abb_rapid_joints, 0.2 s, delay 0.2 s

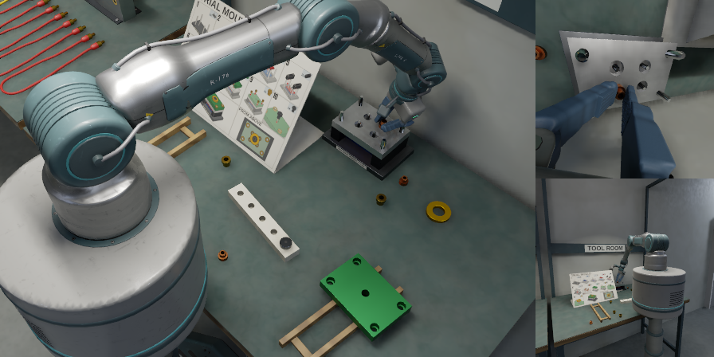R joints 12 81 53 27 48 -16, 741 -66 98, 8 33 -94, 25 91 34, 13. Torso joints 438. Base. Camera -175 -593 1156, 43 44 -79, 71 -70 0
MoveAbsJ [12.1,81.0,53.4,27.2,48.1,-15.7], vmax, fine, tool0;
g_MoveTo 13.2;
Set_torso [438.3];
Set_base [0.0,0.0,0.0];

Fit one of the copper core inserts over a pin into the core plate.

MoveAbsJ [12.2,82.3,52.2,27.3,47.9,-15.9], vmax, fine, tool0;
g_MoveTo 0.0;
Set_base [-0.1,-0.1,0.0];
